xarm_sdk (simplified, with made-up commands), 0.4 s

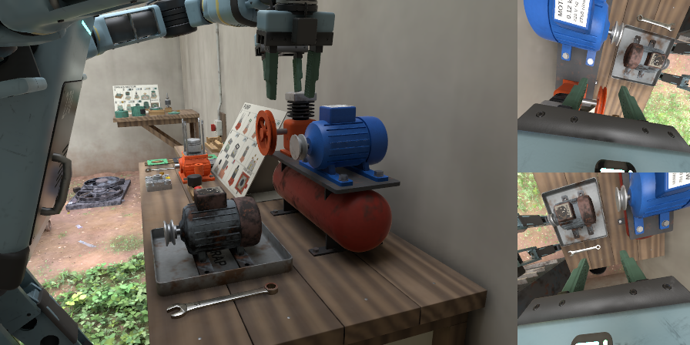R 449 -120 347, 1 18 -98, 100 -3 0, 57. L 533 101 345, -1 -17 -99, -100 3 1, 57. Base. Camera 185 -695 378, 32 91 -26, 94 -34 -2
right.set_servo_cartesian([449.0, -120.5, 347.5, 179.9, -10.3, 88.5])
right.set_gripper_position(443)
left.set_servo_cartesian([532.9, 100.5, 344.6, 179.5, -9.8, -91.8])
left.set_gripper_position(444)
base.move(0.0, 0.0, 0.0)

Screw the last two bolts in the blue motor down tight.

right.set_servo_cartesian([449.2, -120.6, 347.1, 179.8, -10.3, 88.6])
right.set_gripper_position(466)
left.set_servo_cartesian([532.8, 100.4, 344.4, 179.4, -9.8, -91.8])
left.set_gripper_position(467)
base.move(0.1, 0.0, 0.0)
